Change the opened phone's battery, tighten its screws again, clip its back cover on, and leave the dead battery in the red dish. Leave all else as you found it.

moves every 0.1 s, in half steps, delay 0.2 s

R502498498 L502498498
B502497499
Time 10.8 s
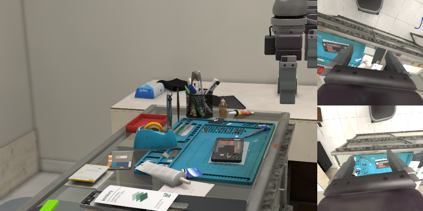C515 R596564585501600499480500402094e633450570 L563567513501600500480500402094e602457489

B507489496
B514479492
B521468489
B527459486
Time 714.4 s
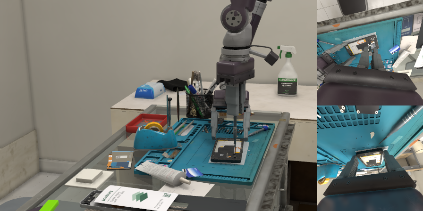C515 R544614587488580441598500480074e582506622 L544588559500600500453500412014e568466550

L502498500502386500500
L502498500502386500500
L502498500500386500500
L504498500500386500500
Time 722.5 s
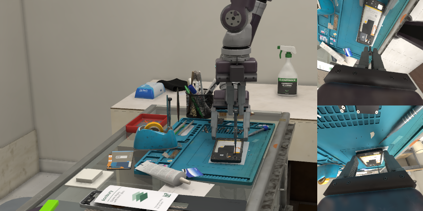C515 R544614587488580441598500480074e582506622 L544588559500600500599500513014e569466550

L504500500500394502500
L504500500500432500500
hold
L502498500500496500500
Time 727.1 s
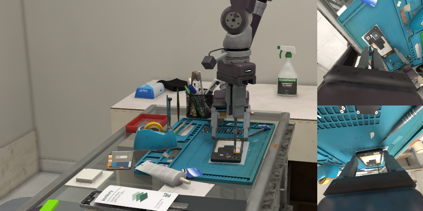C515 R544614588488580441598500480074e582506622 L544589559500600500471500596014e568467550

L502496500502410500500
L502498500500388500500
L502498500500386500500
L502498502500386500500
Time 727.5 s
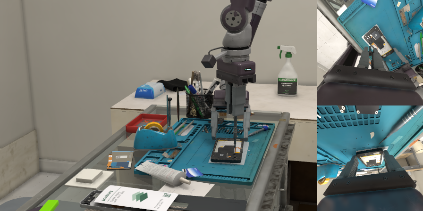C515 R544614587488580441598500480074e582506622 L544589559500600501438500578014e568466550

L502498500500386500500
L502498500500384500500
L502498500500386500500
L504498500500386500500
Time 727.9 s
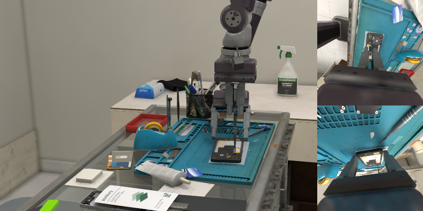C515 R544614588488580441598500480074e582506622 L544588559500600500400500506014e568466550

L504498500502386500500
L502498500502384500500
L502498500502384500500
L502498500500384500500
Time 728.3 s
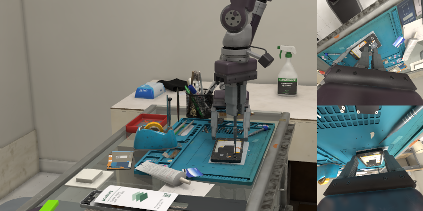C515 R544614588488580441598500480074e582506622 L544588559500600500428500431014e568466550

L502498500500386500500
L502498500502386500500
L502498500502384500500
L502498500502384500500
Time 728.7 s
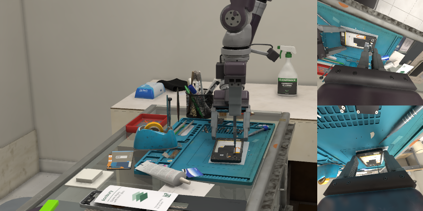C515 R544614588488580441598500480074e582506622 L544588559500600500503500400014e568466550

L502498500500384500500
L504498500500384500500
L504498500500386500500
L504500500502386500500
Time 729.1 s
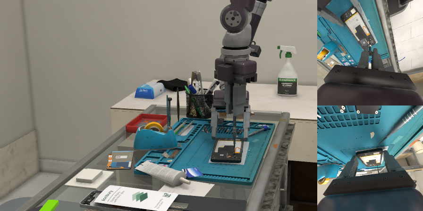C515 R544614587488580441598500480074e582506622 L544588559500600500576500435014e568466550

L502498500502384500500
L502498500500386500500
L502498500500386500500
L502498500500386502500
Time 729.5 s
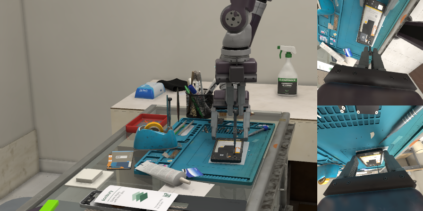C515 R544614587488580441598500480074e582506622 L544588559500600501599500514014e568466550

L504498500500392502500
L504500500500430500500
L502500500500474500500
hold
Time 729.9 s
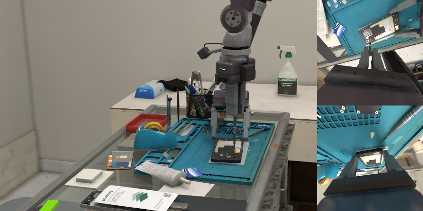C515 R544614588488580441598500480074e582506622 L544589559499600500561500579014e568466550

L502498500500500500500
hold
hold
L506500501
L506502501
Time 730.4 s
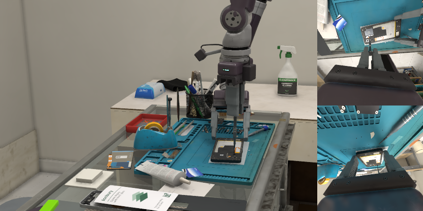C515 R544614588488580441598500480074e582506622 L544589559500600500557500582014e568467550

L506504501
hold
L502500500
hold
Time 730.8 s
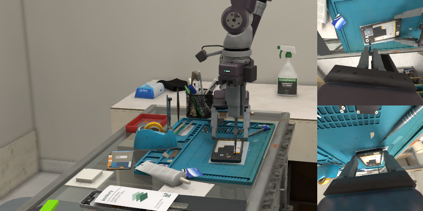C515 R544614588488580441598500480074e582506622 L544589559500600500557500582014e568467550

hold
L502502500
L502504500500506500500
L502502500500542500500
L502502498500582500500
L502504498500602500500
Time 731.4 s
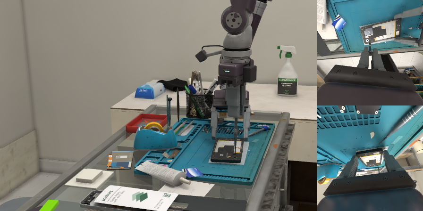C515 R544614588488580441598500480074e582506622 L544589559500600500566500575014e568467550

L502504498500608500500
L502502500500608500500
L502502500500608500500
L502504500500608500500
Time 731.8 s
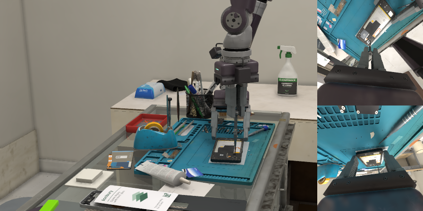C515 R544614588488580441598500480074e582506622 L544589559500600500600500509014e568467550

L502504500500608500500
L504502500500610500500
L504502500500610500500
L502502500500608500500
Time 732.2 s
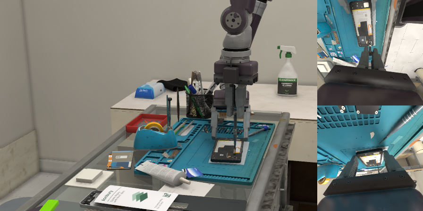C515 R544614588488580441598500480074e582506622 L544589559500600500577500437014e568467550

L502504500500608500500
L502504500500608500500
L504504500498608500500
L504502500498610500500
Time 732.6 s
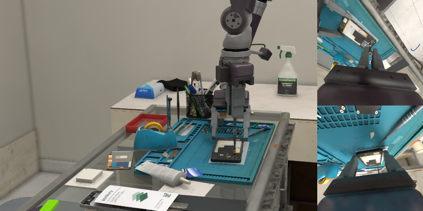C515 R544614588488580441598500480074e582506622 L544589559500600500511500401014e568467550

L504502500500606500500
L502504500500586500500
L502504500500564500500
L504502500500554500500
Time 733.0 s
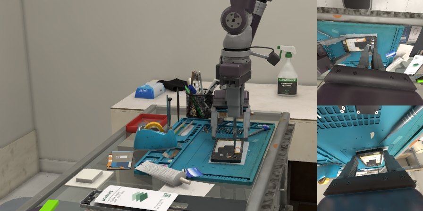C515 R544614588488580441598500480074e582506622 L544589559500600500443500418014e568467550

L504502500500552500500
L504504500500550500500
L504504500498550500500
L504504500498550500500
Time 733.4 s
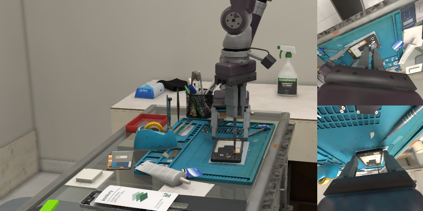C515 R544614588488580441598500480074e582506622 L544589559500600500417500444014e568467550

L504502500500550500500
L504502498500538500500
L502504498500526500500
L502504498500518500500
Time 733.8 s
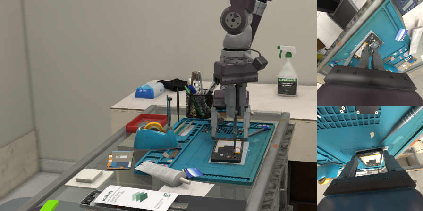C515 R544614588488580441598500480074e582506622 L544589559499600500403500474014e568467550

R502498500500500500500 L502498500500498500500
hold
hold
hold
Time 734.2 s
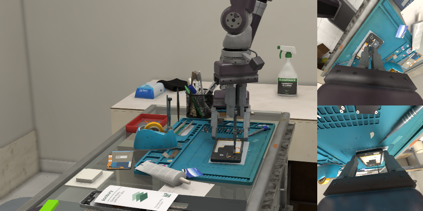C515 R544614588488580441598500480074e582506622 L544589559500600500403500476014e568467550

hold
L504488502
L504478504498502496500
L503482508499508490500
L503494512498512484500
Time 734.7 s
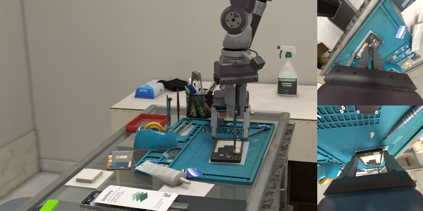C515 R544614587488580441598500480074e582506622 L544588559500600500403500477014e569466550

L502502516498512482500
L502504516498512482500
L502502516498512482500
L504502517498514480500
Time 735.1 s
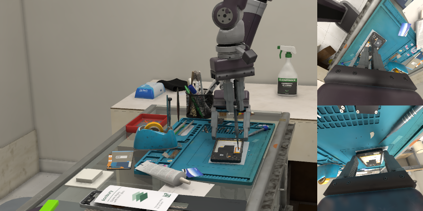C515 R544614587488580441598500480074e582506622 L544587562511599498402511484014e566468552

L504502517500514480500
L503502514500512482500
L503500514500512482500
L503502514502512482500
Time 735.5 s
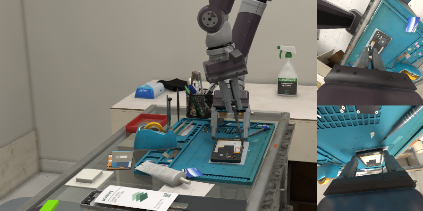C515 R544614587488580441598500480074e582506622 L544588565525597495403525494014e561472555

L503508512501508486500
L503516508501504492500
L504518504
L502516500
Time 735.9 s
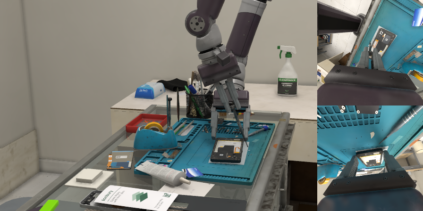C515 R544614588488580441598500480074e582506622 L544589568536593493407536500014e557477558

L502510498
hold
hold
hold
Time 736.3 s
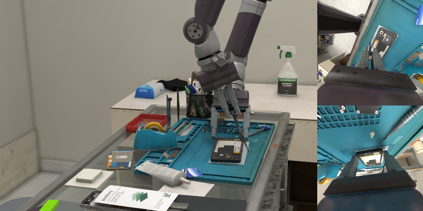C515 R544614587488580441598500480074e582506622 L544592568536593493407536501014e556479558

hold
L504500500
L506502501
L506502499
L504502498
L504500498
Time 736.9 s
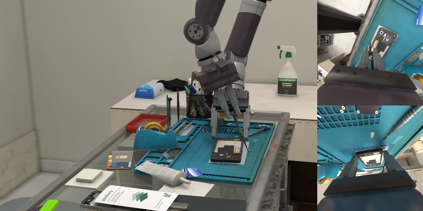C515 R544614587488580441598500480074e582506622 L545593568536593493407536501014e556479558

hold
L504498500
hold
hold
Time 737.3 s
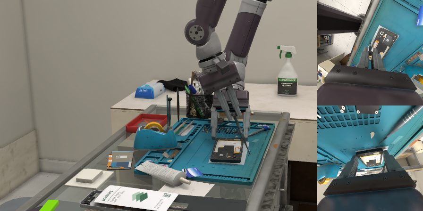C515 R544614587488580441598500480074e582506622 L545593568536593493407536501014e556480558

hold
hold
hold
hold
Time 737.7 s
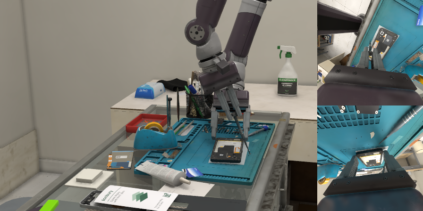C515 R544614587488580441598500480074e582506622 L545593568536593493407536501014e556480558

hold
hold
hold
hold
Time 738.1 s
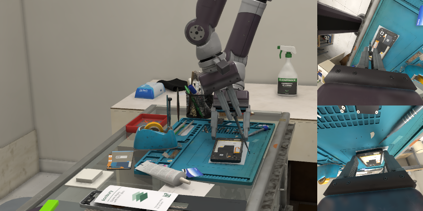C515 R544614588488580441598500480074e582506622 L545593568536593493407536501014e556480558

hold
L502496500
L502492502
L506490505
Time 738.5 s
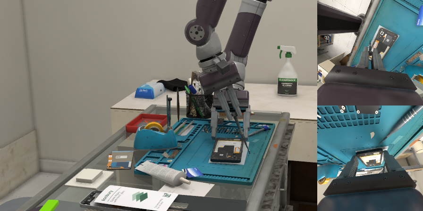C515 R544614587488580441598500480074e582506622 L545593568536593493407536501014e556479558

L511490509
L515494510
L515500510
hold
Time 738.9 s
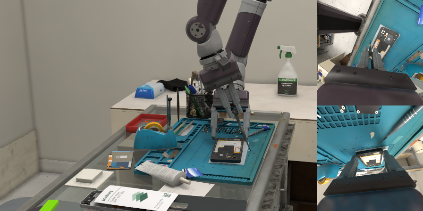C515 R544614587488580441598500480074e582506622 L546591569536593493407536501014e558478559

L506502503
hold
hold
L502500500
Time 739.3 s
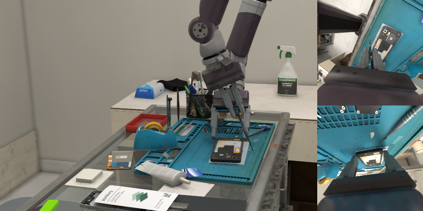C515 R544614587488580441598500480074e582506622 L547592570536593493407536501014e558478559

hold
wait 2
L500498500
L496496500
L496498502
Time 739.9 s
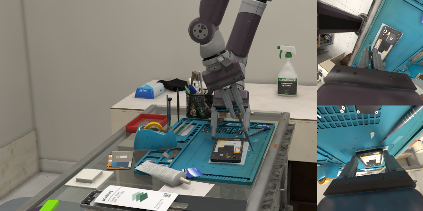C515 R544614588488580441598500480074e582506622 L547592570536593493407536501014e558479559

L498500502
hold
L502502500
L504502498
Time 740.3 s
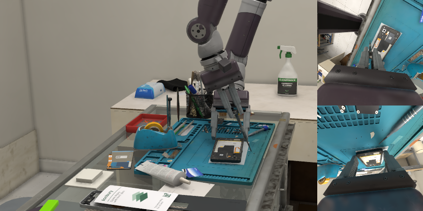C515 R544614588488580441598500480074e582506622 L546592570536593493407536501014e557479560

hold
hold
L504498500
hold
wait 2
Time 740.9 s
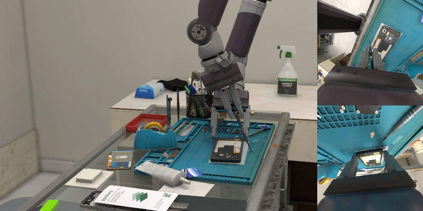C515 R544614588488580441598500480074e582506622 L547593570536593493407536501014e557479560

L502494500486462503500
L504492500469424505500
L504492500463406506500
L504496500463406506500
L502498500463404506500
